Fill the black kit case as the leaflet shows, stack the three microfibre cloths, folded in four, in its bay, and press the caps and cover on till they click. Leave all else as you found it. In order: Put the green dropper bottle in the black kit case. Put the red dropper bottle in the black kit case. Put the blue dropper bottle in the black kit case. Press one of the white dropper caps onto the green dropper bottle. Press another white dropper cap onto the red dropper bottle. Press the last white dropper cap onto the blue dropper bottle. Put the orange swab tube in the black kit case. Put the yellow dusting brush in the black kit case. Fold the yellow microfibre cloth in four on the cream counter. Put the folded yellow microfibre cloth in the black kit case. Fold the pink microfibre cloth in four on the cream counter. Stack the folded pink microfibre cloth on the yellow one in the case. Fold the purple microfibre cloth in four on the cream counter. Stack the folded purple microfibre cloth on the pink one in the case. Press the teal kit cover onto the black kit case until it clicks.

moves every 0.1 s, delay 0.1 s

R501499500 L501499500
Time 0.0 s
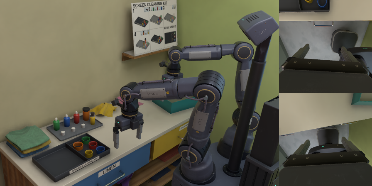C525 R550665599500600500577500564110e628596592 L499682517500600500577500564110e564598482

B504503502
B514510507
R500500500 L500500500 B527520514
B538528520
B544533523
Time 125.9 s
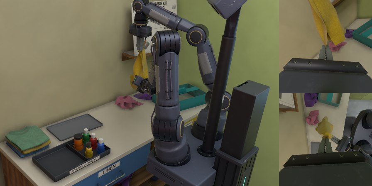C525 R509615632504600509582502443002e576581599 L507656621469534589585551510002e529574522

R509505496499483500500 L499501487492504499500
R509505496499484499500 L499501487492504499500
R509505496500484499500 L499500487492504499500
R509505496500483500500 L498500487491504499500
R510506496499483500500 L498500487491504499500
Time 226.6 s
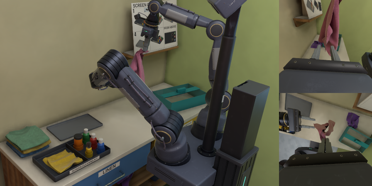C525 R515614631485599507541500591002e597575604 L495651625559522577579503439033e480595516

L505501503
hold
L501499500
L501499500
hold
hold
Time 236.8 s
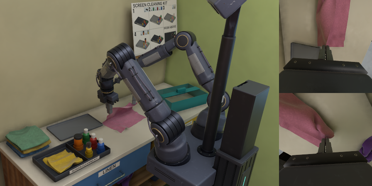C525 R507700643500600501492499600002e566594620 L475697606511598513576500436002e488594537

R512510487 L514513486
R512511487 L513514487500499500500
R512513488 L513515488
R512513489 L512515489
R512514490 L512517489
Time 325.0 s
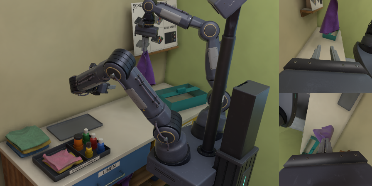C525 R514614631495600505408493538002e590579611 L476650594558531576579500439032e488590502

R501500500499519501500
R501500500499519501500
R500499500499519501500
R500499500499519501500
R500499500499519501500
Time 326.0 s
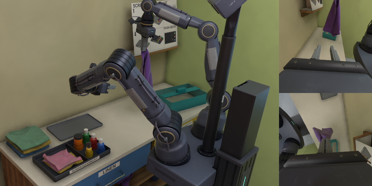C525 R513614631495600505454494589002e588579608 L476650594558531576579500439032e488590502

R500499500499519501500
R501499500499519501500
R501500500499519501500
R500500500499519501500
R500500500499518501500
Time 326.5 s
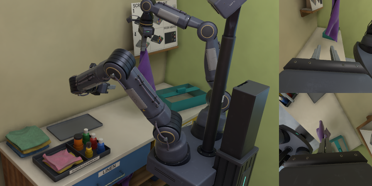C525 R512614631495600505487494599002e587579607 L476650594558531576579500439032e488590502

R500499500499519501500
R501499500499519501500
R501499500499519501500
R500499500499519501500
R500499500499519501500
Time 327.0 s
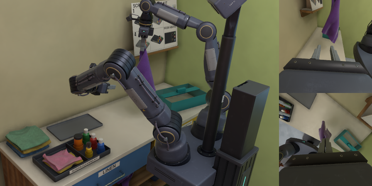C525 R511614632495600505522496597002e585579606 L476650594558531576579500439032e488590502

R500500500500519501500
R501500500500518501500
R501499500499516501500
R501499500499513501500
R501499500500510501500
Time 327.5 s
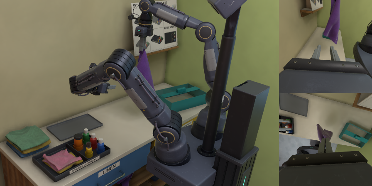C525 R511614632495600505551498586002e585579605 L476650594558531576579500439032e488590502

R501500499500507501500
R501499500500504501500
R502499500500502500500
hold
hold
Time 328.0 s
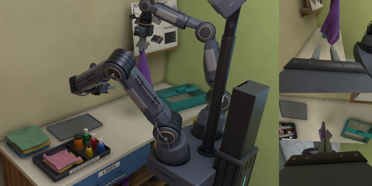C525 R511614632495600505559498581002e585578604 L476650594558531576579500439032e488590502

hold
R501500500
hold
hold
hold
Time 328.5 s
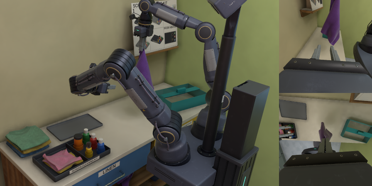C525 R510614632495600505559498581002e584578604 L476650594558531576579500439032e488590502

hold
hold
hold
hold
hold
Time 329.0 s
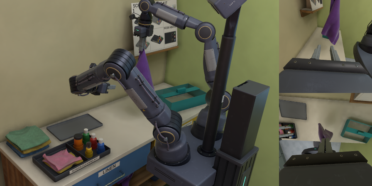C525 R510614632495600505559498581002e584578604 L476650594558531576579500439032e488590502

hold
hold
hold
hold
hold
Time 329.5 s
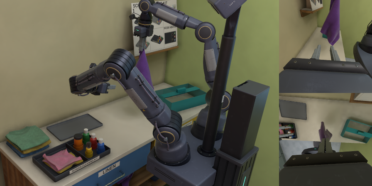C525 R511614632495600505559498581002e584578604 L476650594558531576579500439032e488590502

hold
hold
hold
hold
hold
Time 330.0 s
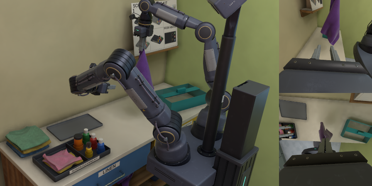C525 R510614632495600505559498581002e584578604 L476650594558531576579500439032e488590502

hold
hold
hold
hold
hold
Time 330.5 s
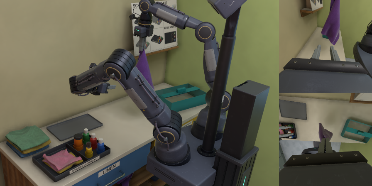C525 R511614632495600505559498581002e584578604 L476650594558531576579500439032e488590502

hold
hold
hold
hold
hold
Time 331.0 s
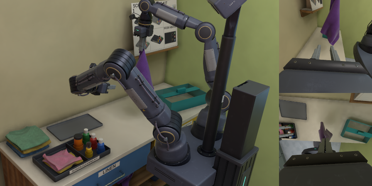C525 R510614632495600505559498581002e584578604 L476650594558531576579500439032e488590502

hold
hold
R502499500500499500500
R502499500500497500500
R502499500500496500500
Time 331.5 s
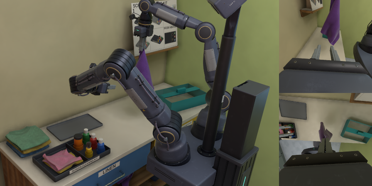C525 R511614632495600505558498582002e584578604 L476650594558531576579500439032e488590502

R502499500500494500500
R502500500500492500500
R501500500500491500500
R501499499501490500500
R501499499501488499500
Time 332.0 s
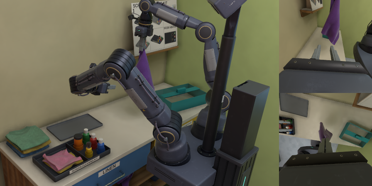C525 R511614632495600505545498589002e585579605 L476650594558531576579500439032e488590502

R502499499501486499500
R502500500501484499500
R502499500501484500500
R502499500500484500500
R502499500500484499500
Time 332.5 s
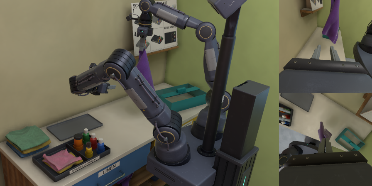C525 R511614632495600505519496598002e585579606 L476650594558531576579500439032e488590502

R501500500501484499500
R501500500501484499500
R502499500501485499500
R502499500501486500500
R501500499501487500500
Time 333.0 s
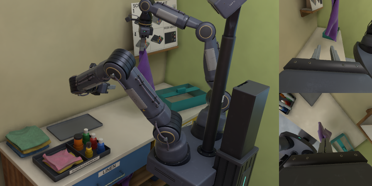C525 R511614632495600505491494599002e585579607 L476650594558531576579500439032e488590502

R502500500500488500500
R501499500500490499500
R501499500500492499500
R501500499501493500500
R502499500501495500500
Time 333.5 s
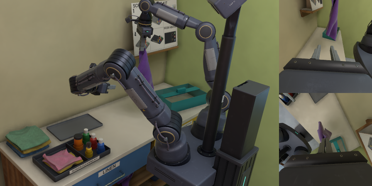C525 R510614632495600505474494596002e585579608 L476651594558531576579500439032e488590502

R502499500500496500500
hold
hold
R502499499
hold
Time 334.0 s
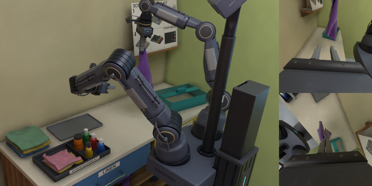C525 R510614632495600505470494595002e585579608 L476650594558531576579500439032e488590502

hold
hold
hold
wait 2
L502500501501500499488
L504501503501501499500
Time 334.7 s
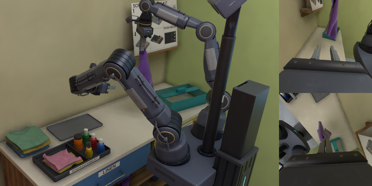C525 R511614632495600505470494595002e586579608 L476650594558531576579500439032e488590502

L506504507502502498500
L508506511503503497500
L510508515505504495500
L513510519506505494500
L515512521507506493500
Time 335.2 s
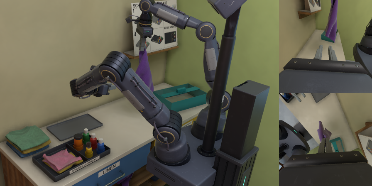C525 R511614632495600505470494595002e586579608 L479654600563522574576499435020e480596506

L516513523508506493500
L515514524508506492500
L515514524508506492500
L515512521507506493500
L515511520506506494500
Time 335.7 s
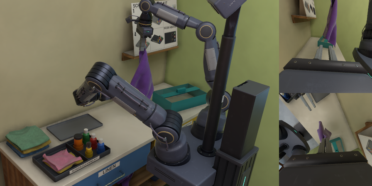C525 R511614632495600505470494595002e586579608 L486661612573503568568499427020e467612517

L512509517505504495500
L509507513504503496500
L506504508503502497500
L504502505502501498500
hold
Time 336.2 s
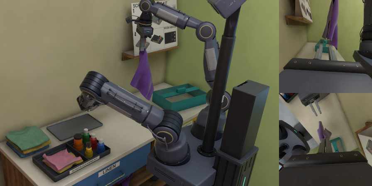C525 R511614632495600505470494595002e586579608 L490665619578492563563500422020e463621524

L502500500
hold
hold
L499499501500502500504
L498499504500504501500
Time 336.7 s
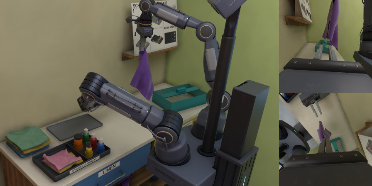C525 R511614632495600505470494595002e586579608 L491665620578491562562500422020e462622524

L498498507500506501500
L499497510499508501500
L501497512499511502500
L505497513499513502500
L509497513499513502500
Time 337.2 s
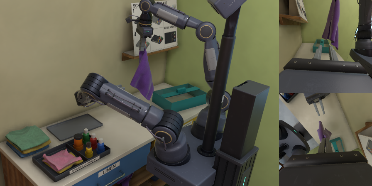C525 R511614632495600505470494595002e586579608 L490664625588494548548500412024e463626535

L512497513499512502500
L515497513500512502500
L517497512500511501500
L521497509
L523498507500502500500
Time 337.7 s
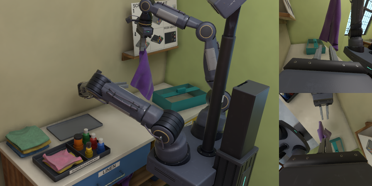C525 R511614632495600505470494595002e586579608 L497663632595496530530500405024e466631547

L519498504
L512499503
L506499501
hold
hold
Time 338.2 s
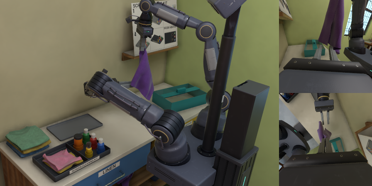C525 R511614632495600505470494595002e586579608 L503663633595496530530500405024e467630548

hold
L502500499
L503499500
L506499500
L509499501
L511499501
L511499502
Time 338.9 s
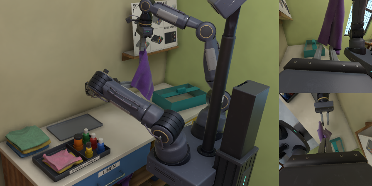C525 R511614632495600505470494595002e586579608 L505663634595496530530500405024e467629548

L511499503
L512499503
L511499503
L509499502e504497505
L507499502
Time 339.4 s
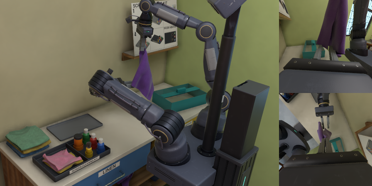C525 R511614632495600505470494595002e586579608 L511663636595496530530500405024e468628550

L505499501
hold
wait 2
L501499499500500500492
hold
hold
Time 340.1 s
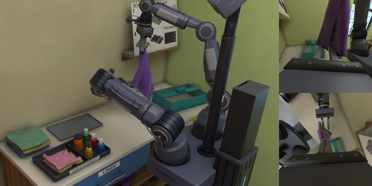C525 R511614632495600505470494595002e586579608 L512663636595496530530500405024e469627550

hold
hold
hold
L501499499500500500493
hold
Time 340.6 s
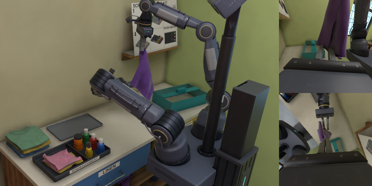C525 R511614632495600505470494595002e586579608 L512663636595496530530500405010e469627550

hold
hold
L502499499500500500495
hold
hold
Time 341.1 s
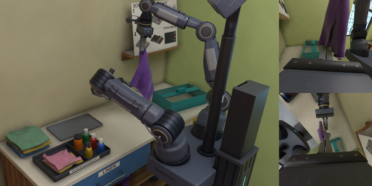C525 R511614632495600505470494595002e586579608 L512663636595496530530500405002e469627550

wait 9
R502500499500498500500 L500499499499500502500
R503501498500495500500 L498500497498499503500
R505502497500491500500 L495501495497498506500
R506502497500488500500 L493503493496497508500
R507503496500485499500 L490503491494497511500
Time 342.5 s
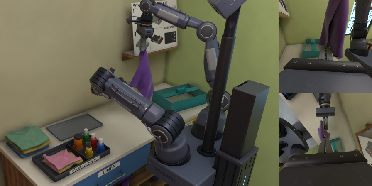C525 R512615631495600504462494592002e588579609 L511663635595503532532498405002e470623548

R509504496501483499500 L489504489493497512500
R510506496501482499500 L488503488493496512500
R511506497500482500500 L488502486493496512500
R511507498500482500500 L489501484493496512500
R511508498500482499500 L491501482492496512500
